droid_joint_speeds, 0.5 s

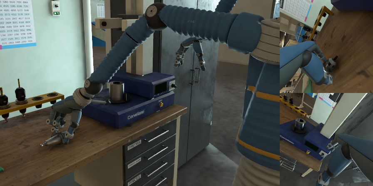R joints 156 -5 4 127 10 9 -3, 618 -212 307, 0 0 -100, 100 0 0, 154, tips 26 -17 196, 37 167 199, 7 168 200, -22 168 194. L joints 103 0 -25 72 -3 7 -3, 850 568 45, 0 47 -88, -100 0 1, 48, tips 27 -23 198, 27 -123 200, 11 -70 119, -19 -65 106. Torso joints 340. Camera -203 1181 636, 63 -71 -31, -75 -66 1

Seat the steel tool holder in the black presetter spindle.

[0.00, 0.00, 0.00, 0.00, 0.00, 0.00, 0.00, 0.00, 0.000, 0.000, 0.000, 0.000, 0.000, 0.000, 0.000, 0.000, 0.000, 0.000, 0.000, 0.000, -0.01, 0.00, 0.00, -0.01, 0.00, 0.00, 0.00, 0.78, -0.002, -0.016, 0.000, 0.000, 0.015, 0.000, 0.000, 0.000, 0.000, 0.000, 0.000, 0.000, 0.000]
